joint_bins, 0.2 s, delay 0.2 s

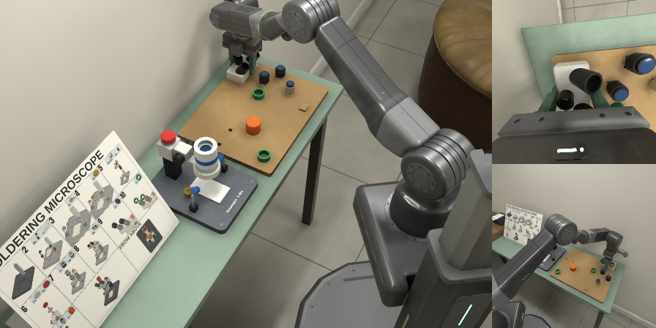R joints -33 75 36 0 69 70, 701 344 21, 0 0 -100, -60 -80 0, 56. Torso joints 417. Base. Camera -688 505 1236, 63 -8 -77, -13 -99 -1

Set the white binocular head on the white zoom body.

125 114 136 128 134 131 106 128 128 128 128
